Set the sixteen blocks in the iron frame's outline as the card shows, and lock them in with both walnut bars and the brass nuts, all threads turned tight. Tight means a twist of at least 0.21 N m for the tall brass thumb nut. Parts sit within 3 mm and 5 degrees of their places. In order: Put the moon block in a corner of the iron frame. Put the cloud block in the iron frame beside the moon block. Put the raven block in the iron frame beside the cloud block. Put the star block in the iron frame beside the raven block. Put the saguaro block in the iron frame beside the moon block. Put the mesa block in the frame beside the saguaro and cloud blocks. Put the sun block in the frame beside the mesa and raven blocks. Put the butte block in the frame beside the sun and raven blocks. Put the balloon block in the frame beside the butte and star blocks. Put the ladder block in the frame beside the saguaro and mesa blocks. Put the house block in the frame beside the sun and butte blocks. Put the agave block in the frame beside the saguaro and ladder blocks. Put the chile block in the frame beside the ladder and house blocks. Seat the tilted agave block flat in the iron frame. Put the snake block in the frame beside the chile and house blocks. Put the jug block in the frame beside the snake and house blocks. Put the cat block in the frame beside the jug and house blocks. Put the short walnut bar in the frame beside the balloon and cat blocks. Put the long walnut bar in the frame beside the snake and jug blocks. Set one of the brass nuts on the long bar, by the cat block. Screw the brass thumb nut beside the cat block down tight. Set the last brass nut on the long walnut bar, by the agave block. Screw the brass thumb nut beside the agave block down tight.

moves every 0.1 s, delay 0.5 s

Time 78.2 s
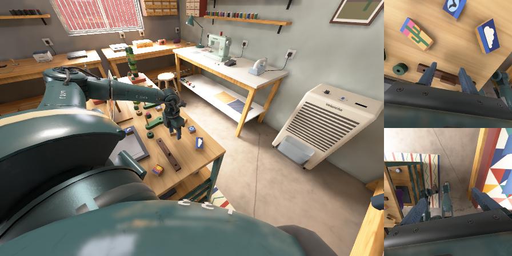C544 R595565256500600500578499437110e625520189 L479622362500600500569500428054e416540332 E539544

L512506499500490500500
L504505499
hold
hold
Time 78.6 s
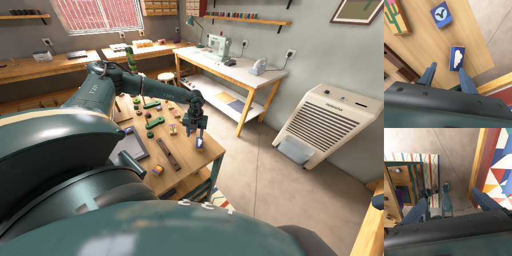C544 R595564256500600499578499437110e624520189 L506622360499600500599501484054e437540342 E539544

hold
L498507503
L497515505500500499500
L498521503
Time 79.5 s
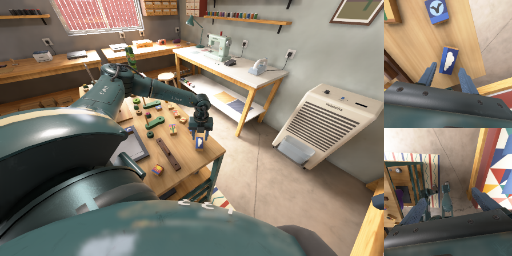C544 R595564256500600500578499437110e624520189 L511627360500600500600500496054e444542344 E539544

hold
hold
hold
L500500500500500500476
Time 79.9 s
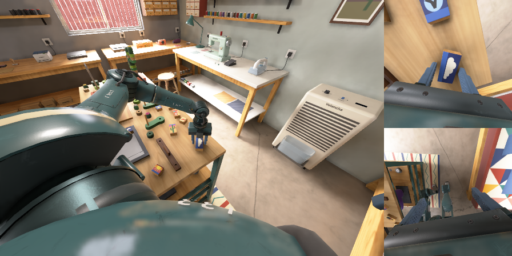C544 R595564256500600500578499437110e624520189 L511635361500600500600500496054e446546344 E539544

hold
hold
hold
hold
hold
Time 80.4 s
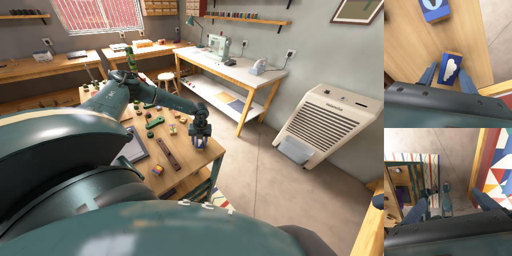C544 R595564256500600500578499437110e625520189 L511637361500600500600500496054e446547344 E539544

L500497500
L500493500
L500485501
L499478500
L499473500
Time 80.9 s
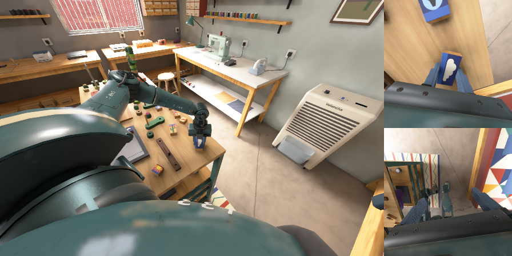C544 R595564256500600500578499437110e625520189 L511637361500600500600500496039e446547344 E539544

L498472500e492486499
L491474501500498500500
L479479501500496500500
L464484502500493500500
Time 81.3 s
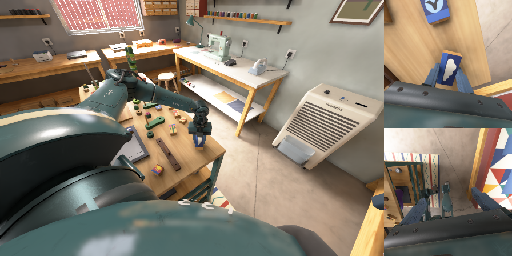C544 R595564256500600500578499437110e624520189 L510633361501600500600499496039e445546344 E539544

L450488503500490500500
L440490503500488500500
L436492503500487500500
L435494504500487501500
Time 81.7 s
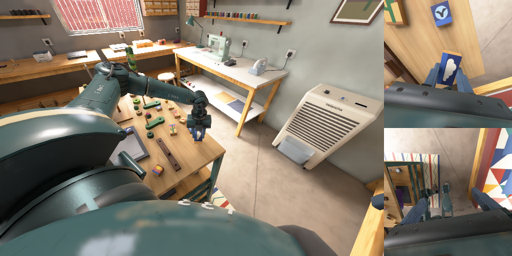C544 R595565256500600500578499437110e624520189 L508622361501600500600499498039e441541343 E539544

L434496504499487501500
L434499504499487500500
L434503503500486500500
L435506503500486501500
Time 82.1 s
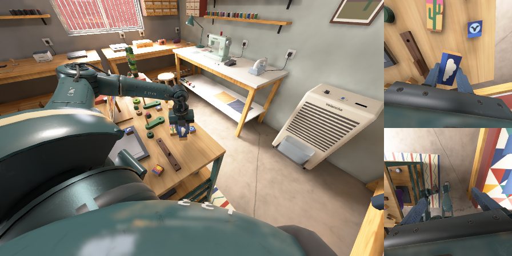C544 R595565256500600500578499437110e625520189 L486617362501600501599499513039e422539335 E539544

L435509504500487501500e478504466
L437510504500488501500e482505470
L442511504501488500500e486503475
L452511503500490500500e491502482
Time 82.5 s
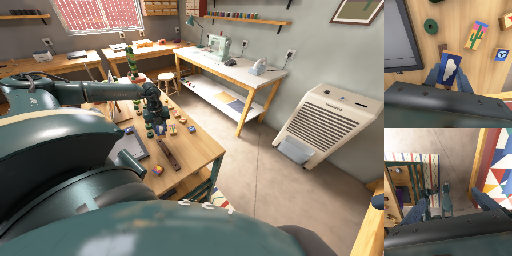C544 R595565256500600500578500437110e625520189 L461616363501600500596499529039e403540320 E539544

L466510502500493501500
L481508501500496501500
L491506500
L498503500
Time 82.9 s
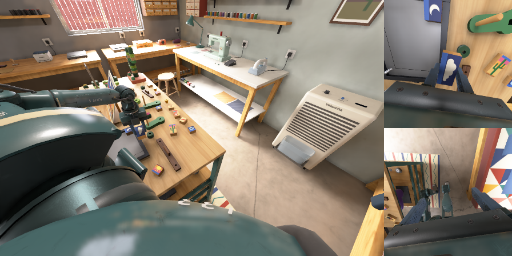C544 R595565256500600500578499437110e625520189 L431620364501600500587500549039e393542305 E539544

hold
hold
hold
hold
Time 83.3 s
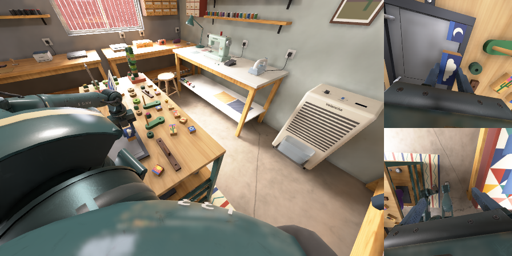C544 R595564256500600500578499437110e625520189 L418624365500600500582500557039e390542300 E539544

hold
L496505506
L492510511
L493516508
L498518503
L500516500501499500500
L500512501
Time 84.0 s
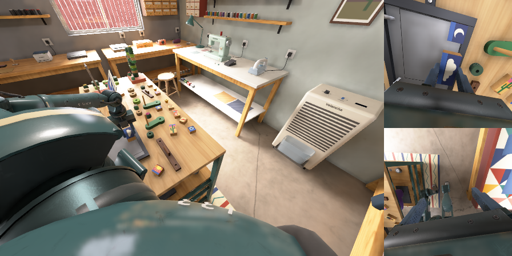C544 R595564256500600500578499437110e625520189 L417624365500600500582500557039e390542300 E539544

L500508504
L501505506
L501502505
hold
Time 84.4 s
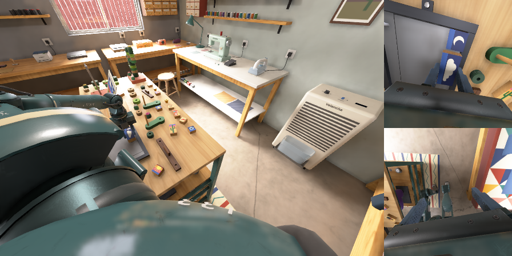C544 R595564256500600500578499437110e625520189 L415630368500600500582500557039e392542305 E539544

hold
L501500500500500500510
L501500500500500500505
L500500500
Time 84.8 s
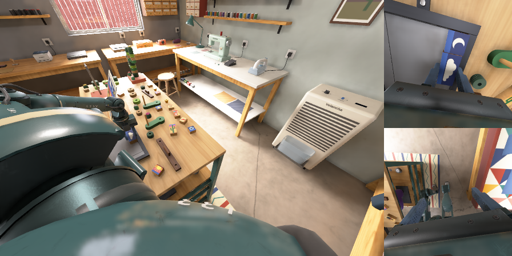C544 R595564256500600500578499437110e625520189 L415634369500600501582500558039e394542308 E539544

L499496500
L498491500
L499485500
L500481500
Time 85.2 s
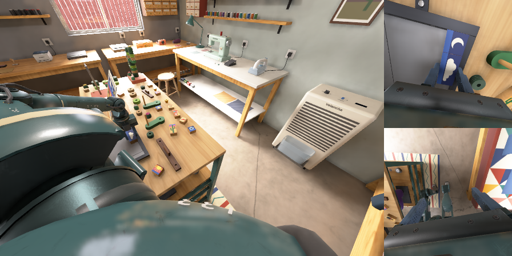C544 R595564256500600500578499437110e625520189 L416634370500600501582500558044e394542308 E539544

L502480501500501500500
L506482501500503500510e497504493
L516486503500509500500e501503502
L528491506500516500500
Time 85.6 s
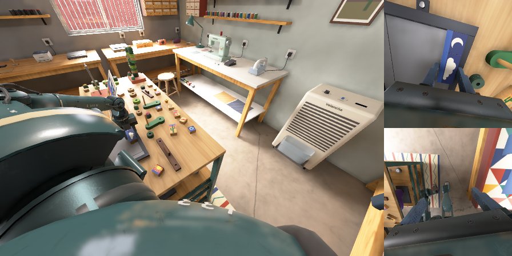C544 R595564256500600500578499437110e625520189 L415633370500600501582500558044e394542307 E539544

L542495508500524500500
L552498510500530500500
L558499512500533500500
L560500512500534500500
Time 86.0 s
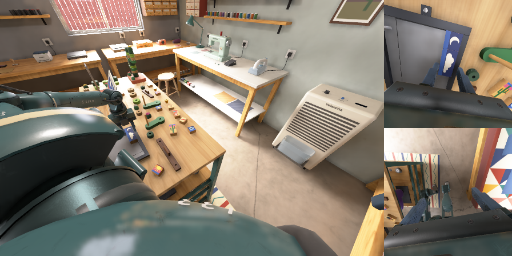C544 R595565256500600500578499437110e625520189 L416625370500600501583500556047e392542304 E539544

L561500512500535500500
L560500512500535500500
L560499513500534500500e540495534
L560499513500534499500
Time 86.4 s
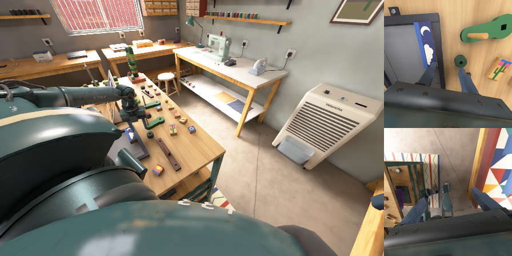C544 R595565256500600500578499437110e625520189 L433622373500600501596500527054e397541312 E539544

L560499513500534499500
L559501511500534500500
L555502511501532500500
L549503510501528500500
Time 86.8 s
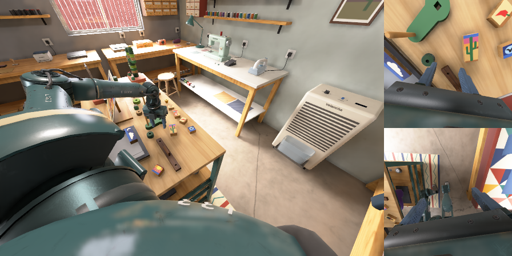C544 R595565256500600500578499437110e625520189 L458622379500600500597500476054e410540327 E539544

L536504507500521499500
L523506504500513499500
L510506503500506500500
L503504502
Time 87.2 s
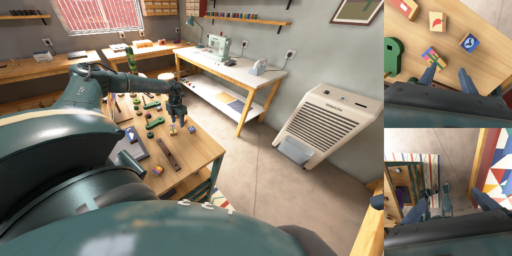C544 R595565256500600500578499437110e625520189 L484622384500600500573500432054e430540339 E539544

hold
hold
hold
L498507500501501500500e500499500
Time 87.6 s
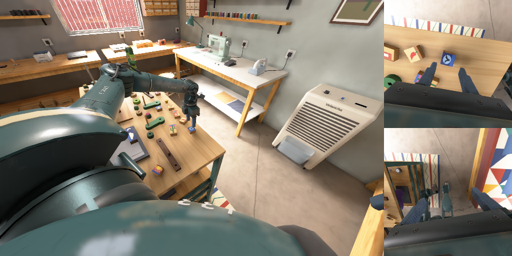C544 R595565256500600500578499437110e624520189 L500624387500600500548499412054e445542344 E539544

L497515501
L498521501
L499523500
L500522499
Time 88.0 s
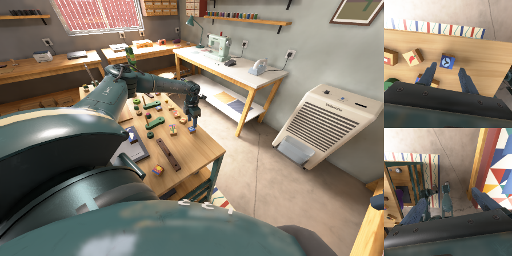C544 R595565256500600500578499437110e625520189 L501625388500600499546500411054e446543344 E539544

L500517500
L500510500
L500505500
hold
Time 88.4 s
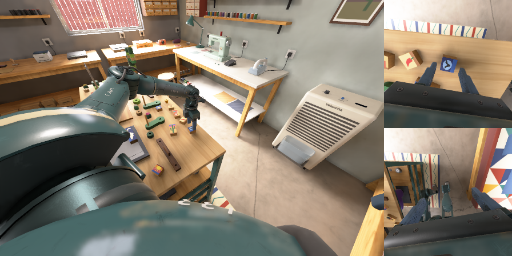C544 R595565256500600500578499437110e625520189 L500630388500600500546500411054e447544344 E539544

hold
hold
L500500500500500500475
hold
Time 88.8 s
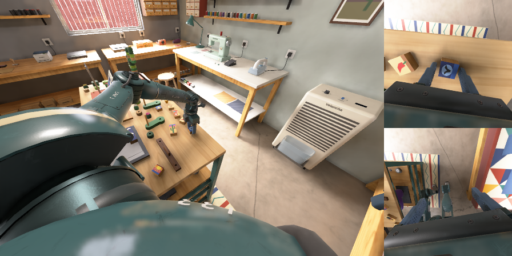C544 R595565256500600500578499437110e625520189 L500637388500600500546500411054e449548344 E539544

hold
hold
hold
hold
L500497500
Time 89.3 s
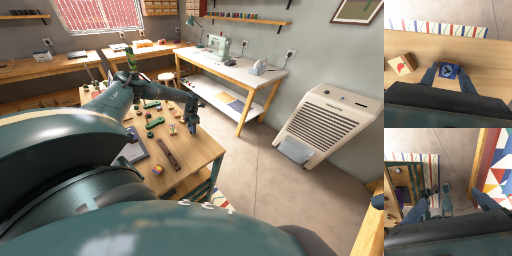C544 R595565256500600500578499437110e625520189 L500638388500600500546500411045e450548344 E539544

L499493500
L499485501
L500478501
L499473499
L497471498500502500500
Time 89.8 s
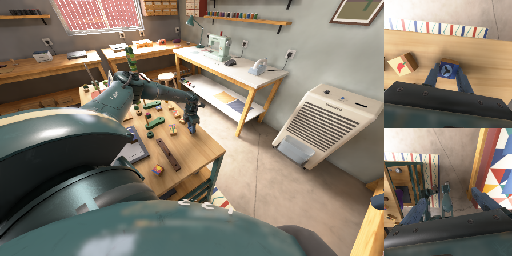C544 R595565256500600500578499437110e625520189 L500638388500600500546500411038e450548344 E539544

L490474495500506500500
L479479490500512500500
L465484484500519500500
L453487477500526500500
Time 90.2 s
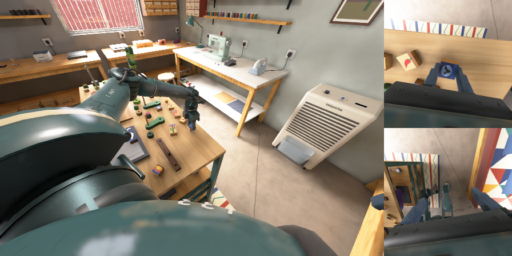C544 R595565256500600500578499437110e625520189 L500631388500600501546500411038e447545344 E539544

L445489473499531500500
L440491471499533500500
L440495472499533500500
L439500471500534500500
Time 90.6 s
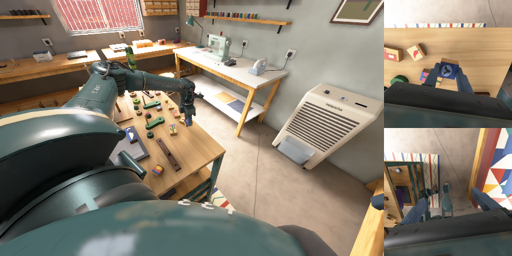C544 R595565256500600500578499437110e624520189 L493620385500600501534501406038e439540343 E539544

L439504471500534500500
L439507471500534501500e461508449
L442510472500533501500e469509452
L447511474499531500500e475507454
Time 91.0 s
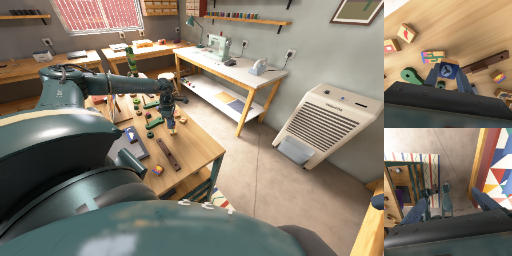C544 R595565256500600500578499437110e625520189 L470616374501600501489501401038e415539331 E539544

L456511479499525500500e482503462
L468511485500518500500
L481510491500511501500
L491507496500505501500
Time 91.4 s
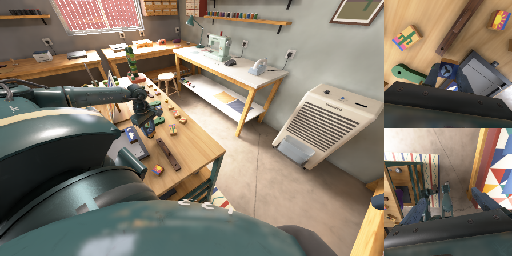C544 R595565256500600500578499437110e625520189 L447617363501600501448501414038e396541311 E539544

L498504500
hold
L500500500500500500500
hold
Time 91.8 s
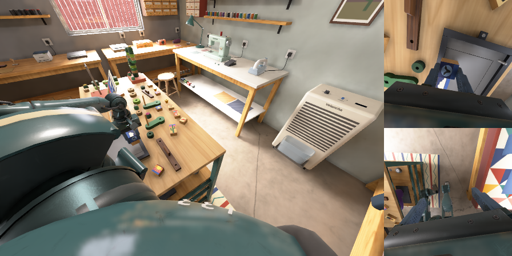C544 R595565256500600500578499437110e625520189 L428622353501600500421501439038e388543295 E539544

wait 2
L496505507
L493511513
L494517511
L498519504
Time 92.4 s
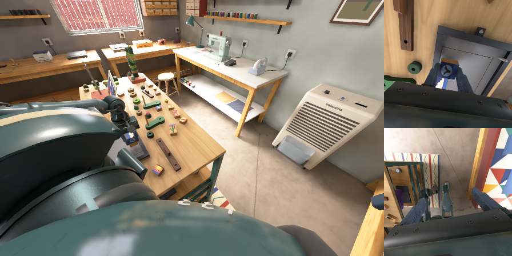C544 R595564256500600500578499437110e625520189 L426624352500600500418500443038e387543293 E539544

L500516501
L500512501
L500508503
L501505506
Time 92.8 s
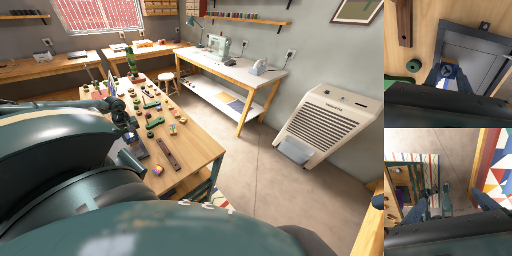C544 R595564256500600500578499437110e625520189 L424627356500600499418500443038e388543296 E539544

L501503505
L501501502
hold
hold
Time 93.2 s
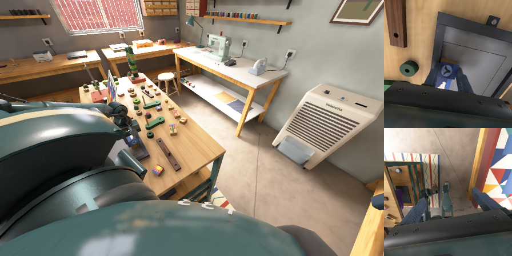C544 R595564256500600500578499437110e625520189 L424634356500600500418500443038e390542300 E539544

L501500500500501500510
L501499500500501499505
L500496500500500499500e498504495
L499491500500499500500
L500485500
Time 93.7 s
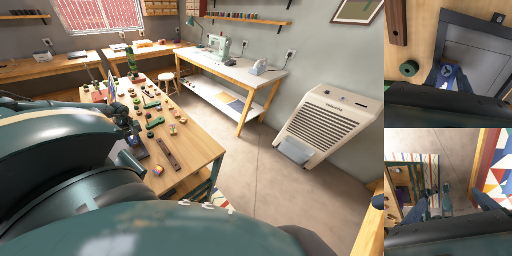C544 R595564256500600500578499437110e625520189 L424635358500600499418500442038e391542302 E539544

L500481500
L498479500500499500500
L494479501499496501510
L486478504498489503500
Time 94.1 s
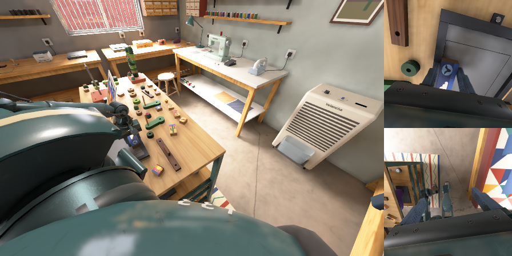C544 R595565256500600500578499437110e625520189 L424633358501600499418500443043e390543301 E539544

L476476507498480505500e498501495
L463473509498471507500e498501495
L454471510497465509500e500500500
L453472509498465509500e500499500
